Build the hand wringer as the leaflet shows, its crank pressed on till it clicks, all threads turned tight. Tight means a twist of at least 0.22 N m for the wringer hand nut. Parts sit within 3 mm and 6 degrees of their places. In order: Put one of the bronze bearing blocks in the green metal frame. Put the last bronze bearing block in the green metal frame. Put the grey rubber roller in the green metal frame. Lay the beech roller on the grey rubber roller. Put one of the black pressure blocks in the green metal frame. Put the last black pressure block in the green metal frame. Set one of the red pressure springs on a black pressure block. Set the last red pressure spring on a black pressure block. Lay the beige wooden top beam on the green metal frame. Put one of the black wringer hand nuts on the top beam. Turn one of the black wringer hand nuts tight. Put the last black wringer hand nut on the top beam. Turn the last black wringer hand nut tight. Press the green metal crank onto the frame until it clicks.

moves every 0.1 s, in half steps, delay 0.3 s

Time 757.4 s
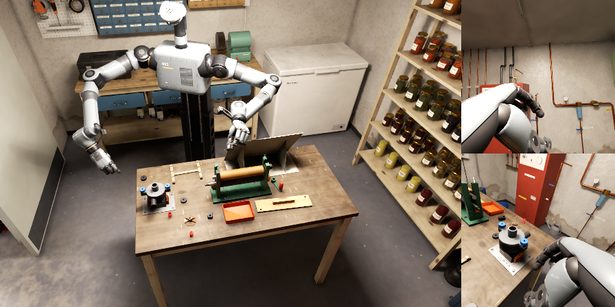C542 R350776526530593523549506413023t517519624i526573625m506544575r487540566e316699615 L496707488463557427455558568020t517479624i526429625m506456575r487459566e554704616

B500500455
R506498498 L506500500 B500500472
L506500500
R505500496
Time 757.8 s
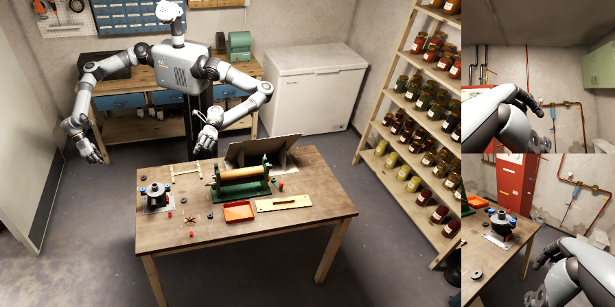C542 R326776545534592517532505405023t517519624i526573625m506544575r487540566e310699639 L461707480451557435468558575020t517479624i526429625m506456575r487459566e543704594

hold
hold
hold
L499500503
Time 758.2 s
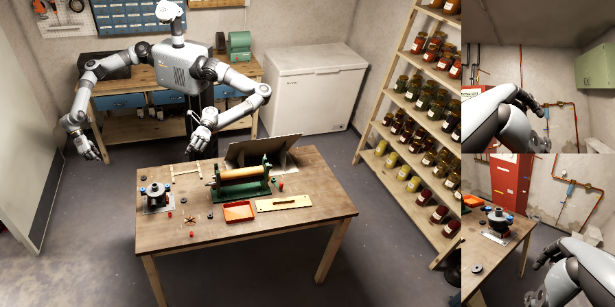C542 R323776548535592516529505404023t517519624i526573625m506544575r487540566e309699645 L456707480449557436471558576020t517479624i526429625m506456575r487459566e540704589

hold
hold
L502500499
hold
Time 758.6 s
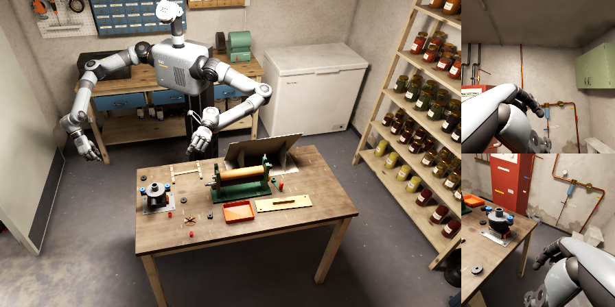C542 R323776548535593516529505405023t517519624i526573625m506544575r487540566e309699645 L457707480449557436470558576020t517479624i526429625m506456575r487459566e540704589

R500498500500506500500 L501510497501496502500t500502500i500498500
R498496494499526503500 L506544487508478512500
R492492490497546503500 L512580475514460523500e462568477
R478476491492556503500 L513596470516454526500e449582475
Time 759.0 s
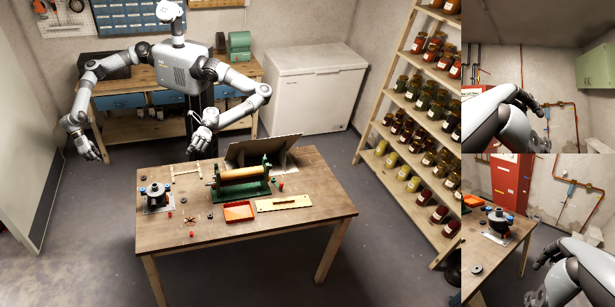C542 R323776548535593516529505404023t517519624i526573625m506544575r487540566e309699645 L457707480449557436470558576020t517479624i526429625m506456575r487459566e540704589

R465462495486556503500 L513598470516454526500e439584477
R454450501481554500500 L513596476517454524500e438576481
R448444510478550499500e490492569 L514594485519456523500e435568484
R441436519477550500500e496526586 L514596493519456523500e435562491
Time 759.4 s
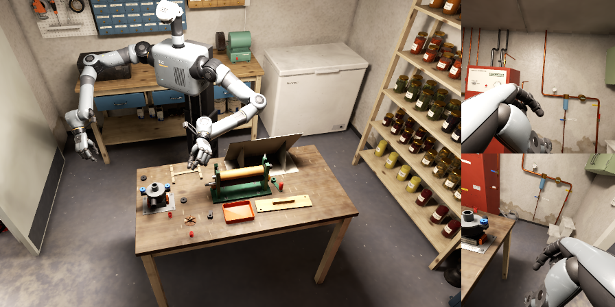C542 R320772545535594501496502400023t517519624i526573625m506544575r487540566e306694651 L460724474458556429442544569022t517481624i526427625m506456575r487459566e533716586

R431428526475550502500e503538592 L516602498521454522500e434556493
R424420537472550504500e509532592 L520608508524454519500e435550497
R422416544470550504500 L520610516526454519500e437544501
R427414551470548504500 L523610528526454519500e443540505
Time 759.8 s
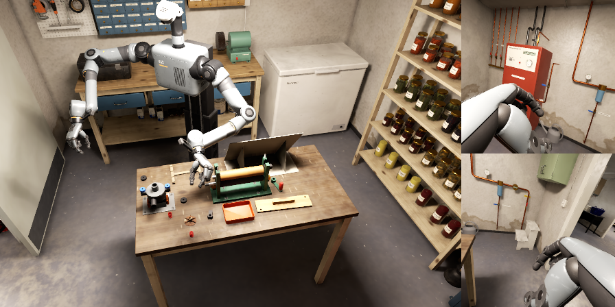C542 R308760547530592474460487409023t517519624i526573625m506544575r487540566e304691665 L463745470472560425416522549022t517481624i526427625m506456575r487459566e520731583

R431412556470544506500 L525610536527456516500e451534511
R435412563469540509500 L528606545525460512500e458530515
R439412568469538509500 L527604552527464510500e464526519
R445414572470536511500e530516568 L527600558526468508500e469524521
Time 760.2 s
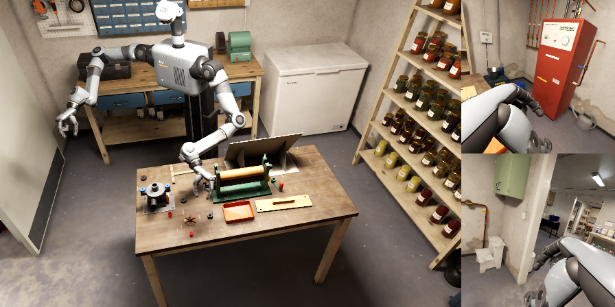C542 R292741555513584448433469433023t517519624i526573625m506544575r487540566e306696684 L468770475488571430402502520022t517481624i526427625m506456575r487459566e506741583

R450412575470536511500 L526596561525470506500e471520521
R451412579470534511500 L527596565527470505500e473518520
R454414575472532512500 L524590562525472504500e476516517
R465444552482522508500 L515558542516482503500
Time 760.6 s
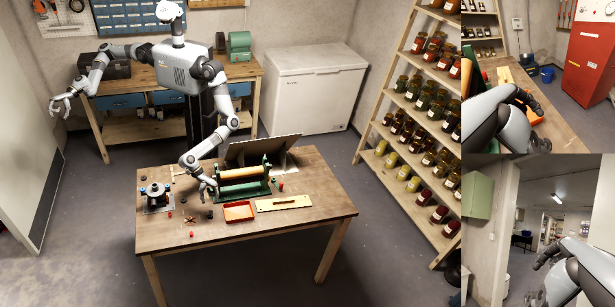C542 R280722568492571430422452461023t517519624i526573625m506544575r487540566e311696699 L474792487498582443400494494022t517481624i526427625m506456575r487459566e499747587

R483478525 L517534536
R498490511 L520502516
R506494504 L524498509r500501501
L525500504497502503500
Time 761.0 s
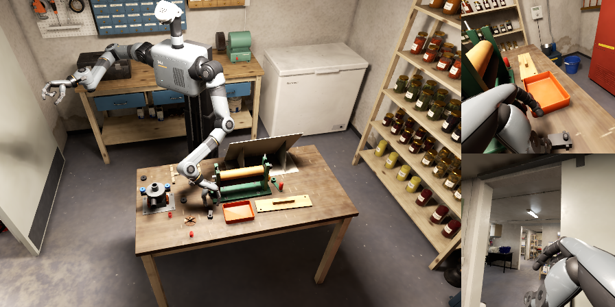C542 R271708580475558423420443483023t517519624i526573625m506544575r487540566e318701710 L475808496505591458403495476022t517481624i526427625m506456575r487459566e492750588

hold
R506494506
hold
L514500504
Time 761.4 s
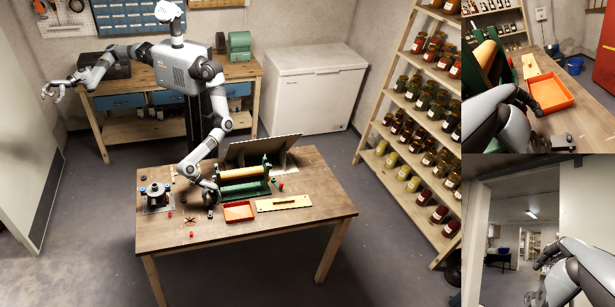C542 R271708580474558422420443484023t517519624i526573625m506544575r487540566e318702709 L476808497508590458404496474022t517481624i526427625m506456575r487460567e491750588

R508494506 L499504496r500499500
L490514491
R503498503 L487528486496508506500r500499499
R497500503500502500500 L486530484497508503500
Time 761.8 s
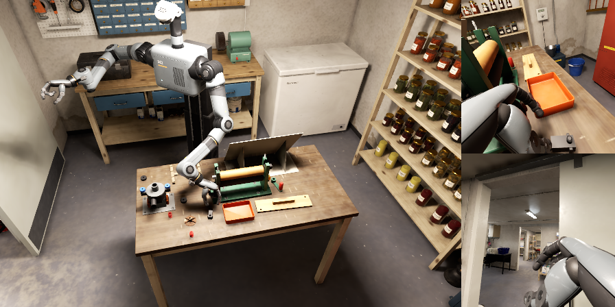C542 R271708580474558422420442484023t517519624i526573625m506544575r487540566e318702709 L476808497508590458404496473022t517481624i526427625m506456575r487460567e491750588

R495502504 L488516489
R497500503 L492502496
R499498504 Lr500501500
R501498504
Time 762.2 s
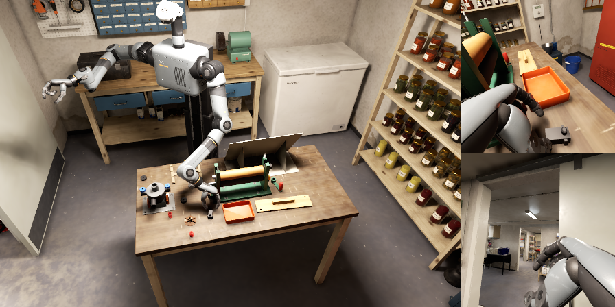C542 R272707580474558422420442484023t517519624i526573625m506544575r487540566e318702709 L474813495505590456403494476022t517481624i526427625m506456575r487459567e488750587

R502500499
L502500499
R501500496 L504500499
hold
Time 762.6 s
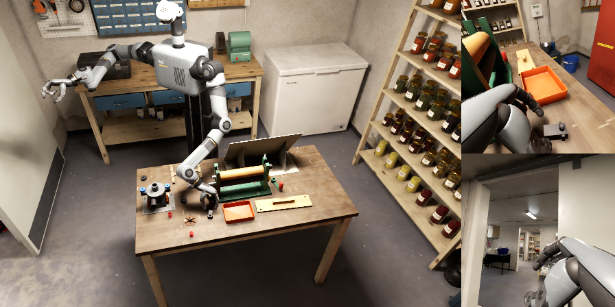C542 R272707581474557422420442484023t517519624i526573625m506544575r487540566e318702710 L473813494504590456403493477022t517481624i526427625m506456575r487460567e488750586

hold
L503516497500502500500
L505532490
L504536488
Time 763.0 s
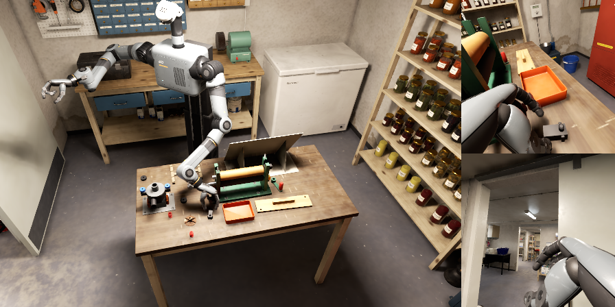C542 R272707581474558423420442484023t517519624i526573625m506544575r487540566e318702710 L473813494504590456403493477022t517481624i526427625m506456575r487460566e488750586

L501528491
L501516496
R500500500
hold
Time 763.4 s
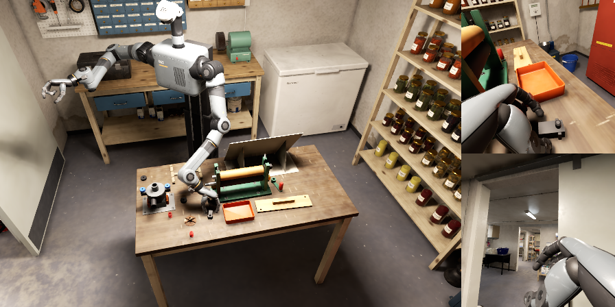C542 R272707581474558423420442484023t517519624i526573625m506544575r487540566e318702710 L474819492504590456403493478022t517481624i526427625m506456575r487460566e486750585

hold
Lt500497500i500504500
Lt500495500i499506500
R501500502 L500500500i499506500
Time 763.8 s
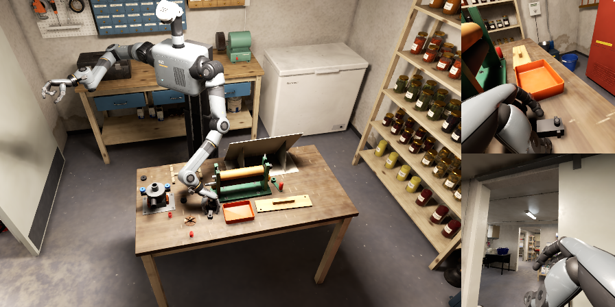C542 R272707581474557423420442484023t517519624i526573625m506544575r487540566e318702709 L474820492504590456403493478023t517481624i526427625m506456575r487460566e485750584

Lt500495500i500506500
L500500500t500496500i500506500
Lt500496500i500506500
Lt500495500i500506500
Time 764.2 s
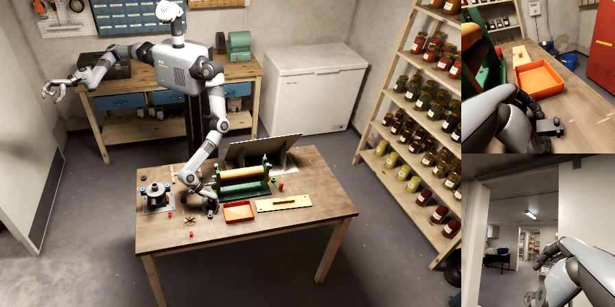C542 R272708581474558423420442484023t517519624i526573625m506544575r487540566e318702709 L474820492504590456403493478016t517477624i525433625m506456575r487460566e485750584

Lt500495500i500506500
Lt499495500i499507500
Lt500495499i500506498
Lt501486496i499514494m500500498r500499498
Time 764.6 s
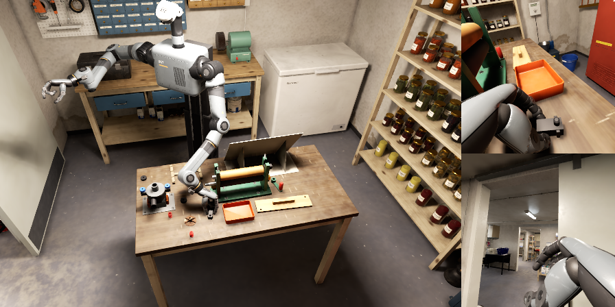C542 R272708581474558423420442484023t517519624i526573625m506544575r487540566e318702710 L474820492504590456403493478009t517473624i525439626m506456575r487460566e485750584

Lt502477492i498521489m500500497r500500497
Lt502482494i499516493
Lt503481494i499517493m500500497r500500497
L500498500t504479493i498519491m500500497r500500497
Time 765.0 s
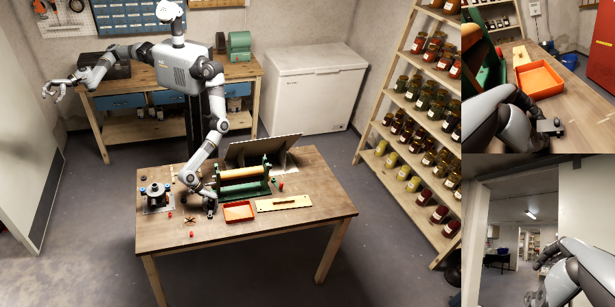C542 R272707581474558423420442484023t517519624i526573625m506544575r487540566e318702710 L474820492504590456403493478006t517472624i524442625m506456574r487460565e485750584

L500486500t504481494i499517492m500500497r500500497
L500468500500502500500t504484495i499516493m500500497r500500497
L500448500t504490498i499509497m500500497
L500438500m500500497r500499497e524496502
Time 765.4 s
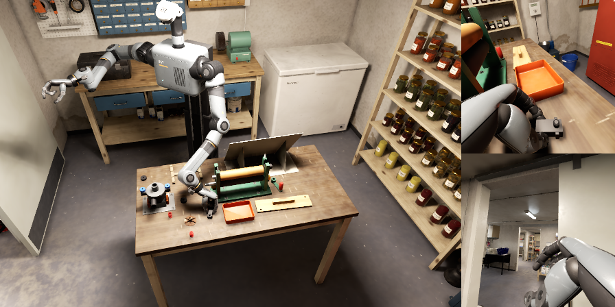C542 R272708581474558423420442484023t517519624i526573625m506544575r487540566e318702710 L474820492504590456403493478005t515471623i524442625m506456570r487460562e485750584

L500456500m500500497
L500484500t504487497i499513495
Lt503489497i499511496m500499498r500499499
L499500498t503490497
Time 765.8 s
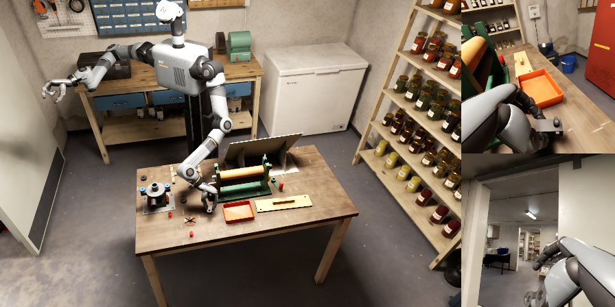C542 R272707581474557423420442484023t517519624i526573625m506544575r487540566e318702710 L474809492503590456402493479006t516471623i525441625m506456566r487459558e489749585

Lr500499499
Lr500499499
R500496500 L500496500
R500484500e502488499 L500484500e500482500
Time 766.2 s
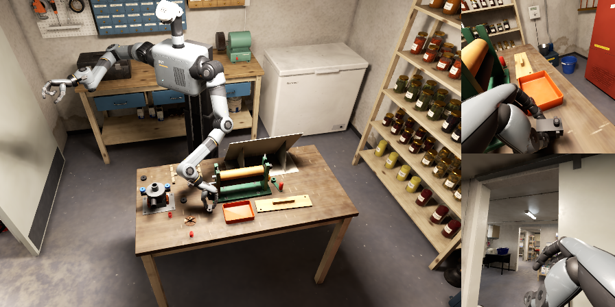C542 R272708581474558423420442484023t517519624i526573625m506544575r487540566e318702710 L474808492503590456402493479006t517471623i525441625m506455564r487458557e489749585

R500466500e502470499 L500468500e500464500
R501452502e500456500 L500454500e500456500
R501446502e498450501 L501446502e503458501
R501452502e498454501 L503450501e503458501
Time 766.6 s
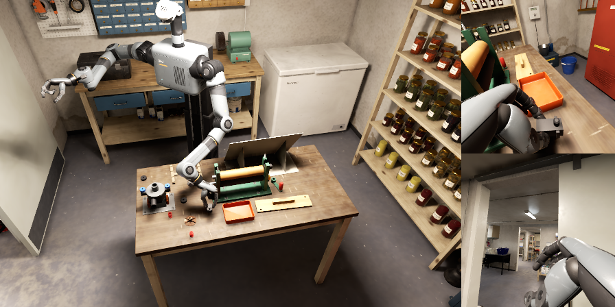C542 R272705581474557423420442484023t517519624i526573625m506544575r487540566e318701709 L474806492503590456402493479007t517472623i525441625m506455564r486457556e489748585

R502456499e500458500 L503456501e500458500
R500460500e500460500 L500460500e498458501
R499460498e500460500 L498460501e497458499
R500468500e502464499 L500468500e497458499
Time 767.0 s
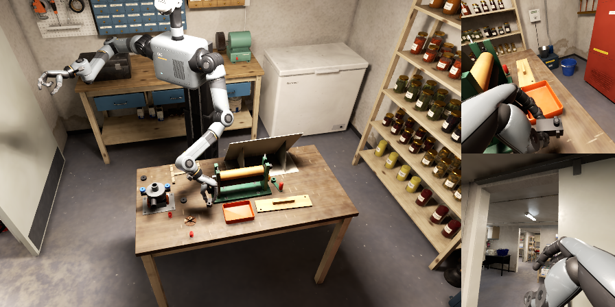C542 R272694581474558423420442484023t517519624i526573625m506544575r487540566e318691710 L474795492503590456402493479007t517472623i525441625m506455564r486457556e490739585

R500482500e502478499 L500484500e497472499
hold
hold
R500500500
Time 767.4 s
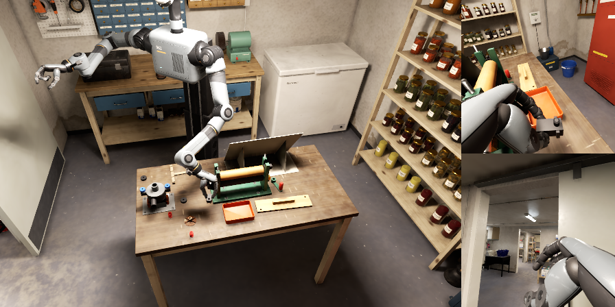C542 R272687581474558423420442484023t517519624i526573625m506544575r487540566e318682709 L474787492503590456402493479007t517472623i525441625m506455564r486457556e490730585

hold
hold
L494490502513514500500
L487478505528532501500
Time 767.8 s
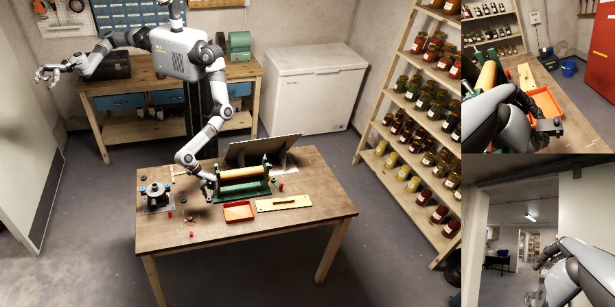C542 R272687581474558423420442484023t517519624i526573625m506544575r487540566e318682709 L474788492503590456402493479007t517472623i525441625m506455564r486457556e489728585

L482474504536542500500
L480474505536544500500
L479474505537544502500
L480474505536546500500e517480477
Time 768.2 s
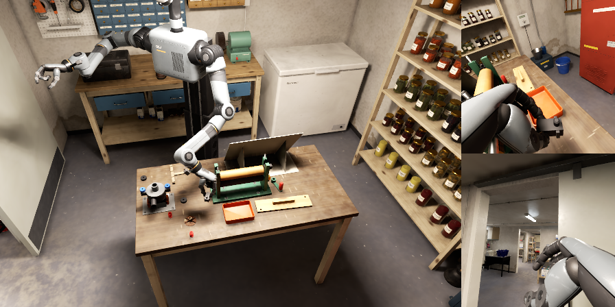C542 R272687581474558423420442484023t517519624i526573625m506544575r487540566e318682709 L472785493497595468400495493007t517472623i525441625m506455564r486457556e491728585

L482474504536546500500e516478473
L483474506536546500500
L484476508537546502500
L486476509535546503500
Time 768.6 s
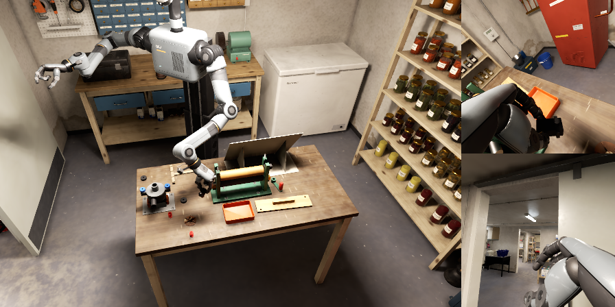C542 R272687581474558423420442484023t517519624i526573625m506544575r487540566e318682709 L467780495492600496404493525007t517472623i525441625m506455564r486457556e495725581

L487478511535546503500
L489478512533546503500
L491478512533546503500
L495480515533548503500
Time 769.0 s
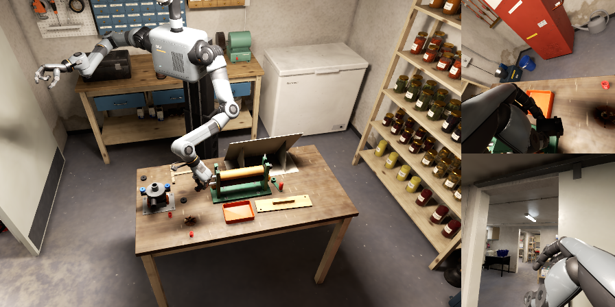C542 R272687581474558423420442484023t517519624i526573625m506544575r487540566e318682709 L464775498494597525418481553007t517472623i525441625m506455564r486457556e497721576

L495480515532548506500
L495480515532548506500
L497480516532548506500e510478480
L499478515530548508500
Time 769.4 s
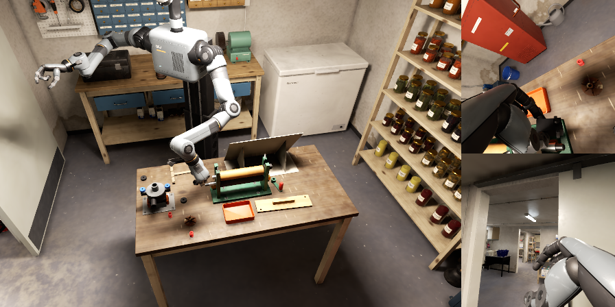C542 R272687581474558423420442484023t517519624i526573625m506544575r487540566e318682709 L463770502505588548441464572007t517472623i525441625m506455564r486457556e498717572

L501478515530548508500t503488497i499513495
L501480515530548508500t503490498i499511496
L503480514529548511500
L507480514530548513500
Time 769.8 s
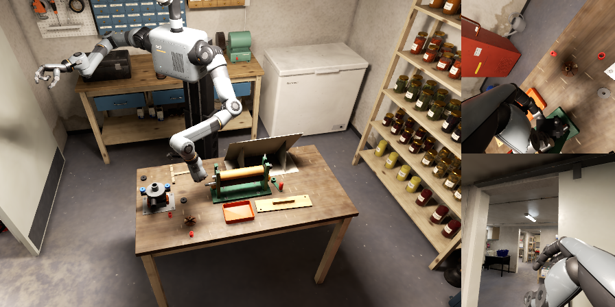C542 R272687581474558423420442484023t517519624i526573625m506544575r487540566e318682709 L463765506521576562471444578007t517472623i525441625m506455564r486457556e500713568

L507478514528548514500e510478486
L507478513528548514500e520458478
L507478513528548514500t502488497e526444472
L509480514527548516500t502486496i499514494e524444472
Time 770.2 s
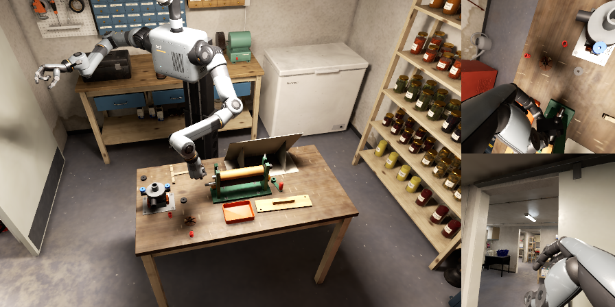C542 R272687581474558423420442484023t517519624i526573625m506544575r487540566e318682710 L464761509539564566503427568007t518472623i525442625m506455564r486457556e501709566

L511480513527548516500t502483495i498516493e518450479
L510482511527546518500t503481494i499518492e512462485
L510482511526546520500t504479493i499520491e509472488
L510482511526546520500t504484496i499515494e509472490
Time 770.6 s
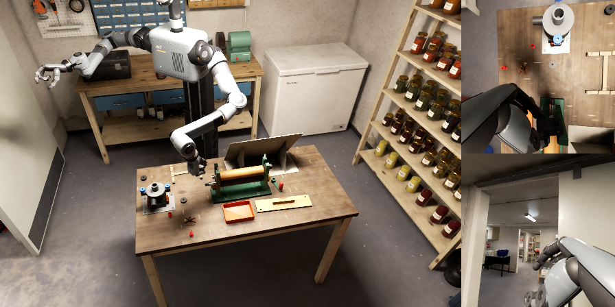C542 R272687581474558423420442484023t517519624i526573625m506544575r487540566e318682709 L466756512556556560533417546006t517472623i524442625m506455564r486457556e506699561

L510484511526546520500t504487497i499513495m500500499e506476494
L512484511525546523500t503489497i499511496e506478494
L512486511526546525500t503489497i499510496e509474495
L510488509524544526500e507480495
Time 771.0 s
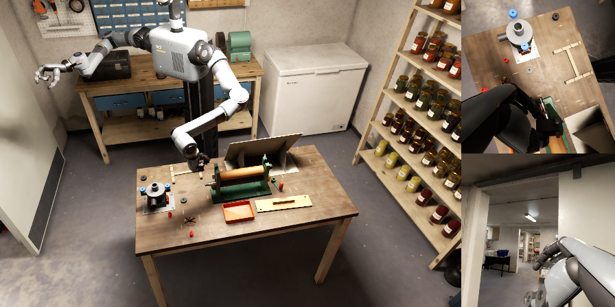C542 R272687581474558423420442484023t517519624i526573625m506544575r487540566e318682709 L469752514568554549556418514006t517471623i524442625m506455564r486457556e508692558

L510490509524544527500i499511496e506488500
L510494511523544530500i499511496e508482497
L508496510521542531500t502487497i499513495m500500501e508482497
L508498510521542531500t503485496i499515494e504492501
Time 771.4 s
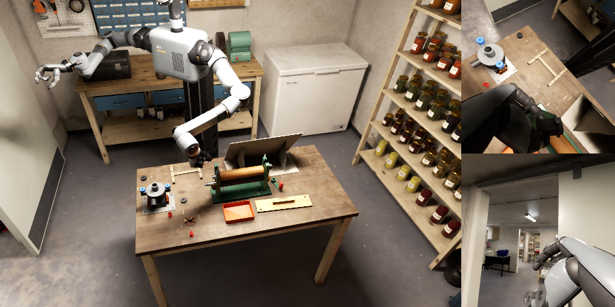C542 R272687581474558423420442484023t517519624i526573625m506544575r487540566e318682709 L472750516572560535569430479007t517472623i525441625m506455563r486457556e510687557

L507500513522542533500
L507502513523540534500e505496502
L506506511521538535500t503483495i498517493e503488497
L505508509518536534500t503480494i498519492e501492496
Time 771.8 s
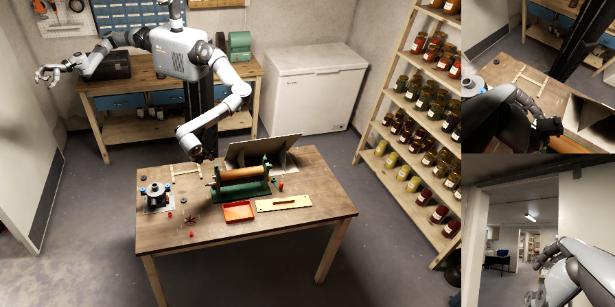C542 R272687581474558423420442484023t517519624i526573625m506544575r487540566e318682709 L473749517566571523570453446006t517471623i525442625m506455564r486457556e511684557

L505510509518534532500t504478493i498521490
L505516509519532529500i498521491e496506499
L503528508514524523500t504486496i499514494m500500499e490502495
L501538504507516514500t504490498i499510497e487506494
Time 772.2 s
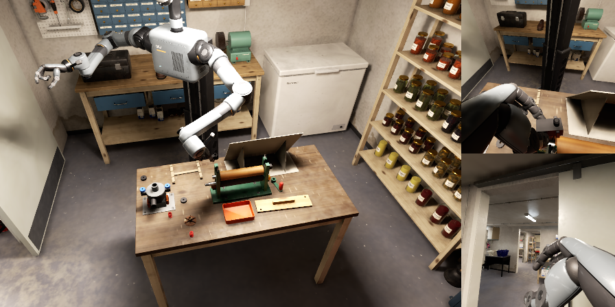C542 R272687581474558423420442484023t517519624i526573625m506544575r487540566e318682709 L474751519552584517560479423006t516471623i524442625m506455564r486457556e512683557

L501530502
hold
L500500500500500500500i499511496
hold
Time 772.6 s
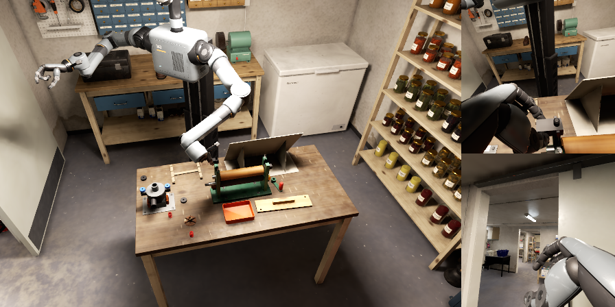C542 R272687581474558423420442484023t517519624i526573625m506544575r487540566e318682709 L474758521541589517548494413007t517471623i525441625m506455563r486457556e511684556

L500500500
L502510499500502500500
L502524499501506497500
L500532500501508497500
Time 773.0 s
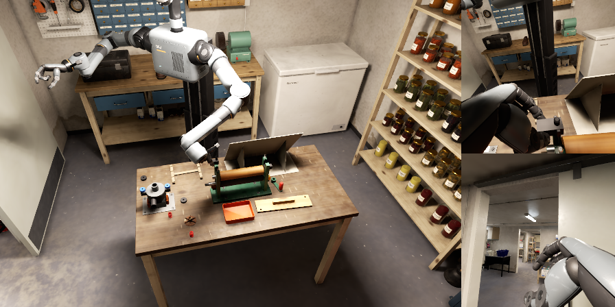C542 R272687581474558423420442484023t517519624i526573625m506544575r487540566e318682709 L474758521541589517548495413007t518472624i525442625m506455563r486457556e510685556

L500532500499508498500
L501522502500506500500
hold
hold
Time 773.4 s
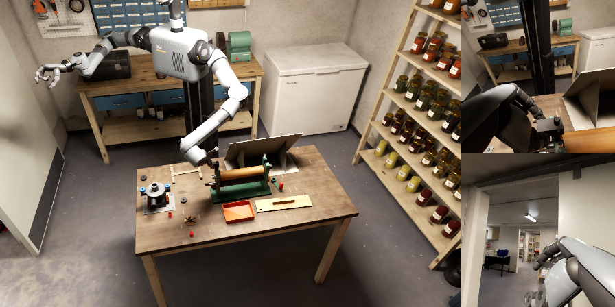C542 R272687581474558423420442484023t517519624i526573625m506544575r487540566e318682709 L474763521543589516544495411007t518472624i525442625m506455563r486457556e508687556

hold
L499502498497500499500
L497506499
L498510501
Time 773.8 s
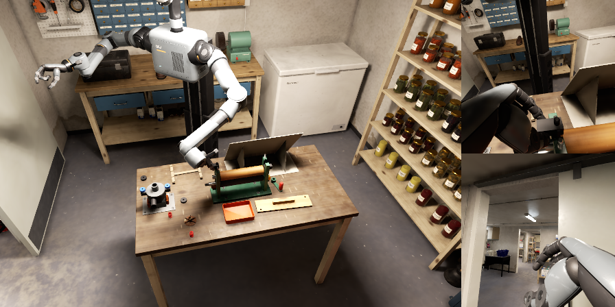C542 R272687581474558423420442484023t517519624i526573625m506544575r487540566e318682709 L474765521543589515543495410007t518472624i525442625m506455563r486457556e507688556

L500512500
L500512500
L500512500
hold
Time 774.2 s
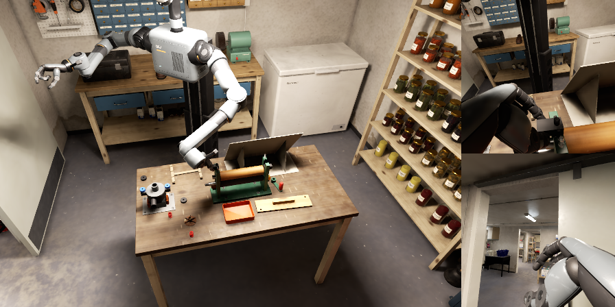C542 R272687581474558423420442484023t517519624i526573625m506544575r487540566e318682709 L474767521544589514543494410007t518472624i525442625m506455563r486457556e506689556

Lt501489497i499510496
hold
hold
L500524500
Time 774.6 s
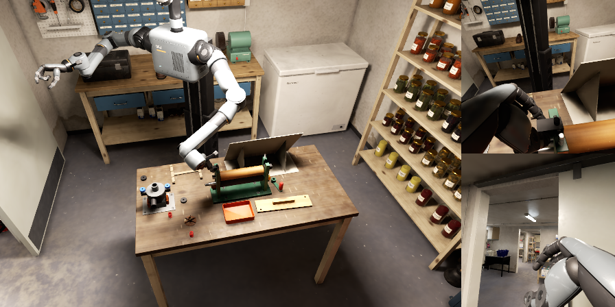C542 R272687581474558423420442484023t517519624i526573625m506544575r487540566e318682709 L474769521544589514543493410007t518472624i525442625m506455563r486457556e505690556

L500548500
L500550500t502489497i499512496
L499538498m500500501
L500528500t502490497i499511496
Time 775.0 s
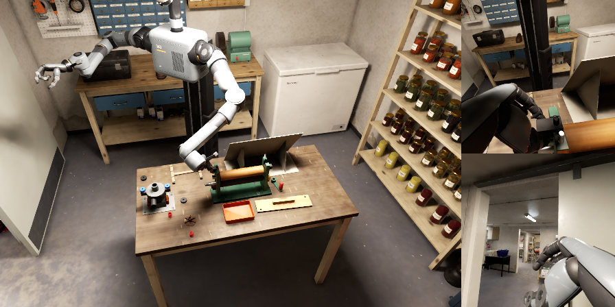C542 R272687581474557423420442484023t517519624i526573625m506544575r487540566e318682709 L474772521544589515543494410007t517471623i525441625m506455563r486457556e505691556

L501520502
L501512502
Li499510496
L500504500t502487497i499512496
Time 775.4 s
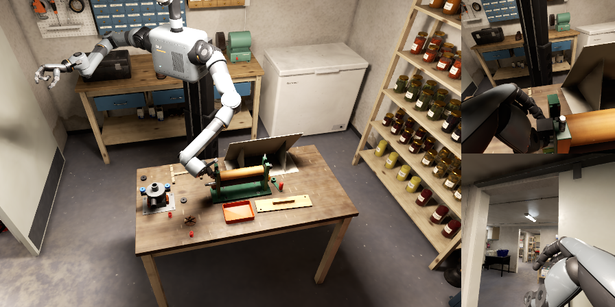C542 R272687581474558423420442484023t517519624i526573625m506544575r487540566e318682709 L474780520544589515543494410007t517472623i525441625m506455564r486457556e500696556

Lt502484496i499514495
Lt501487497i499511496
Lt500496499i499504498
Lt500501500i500500499
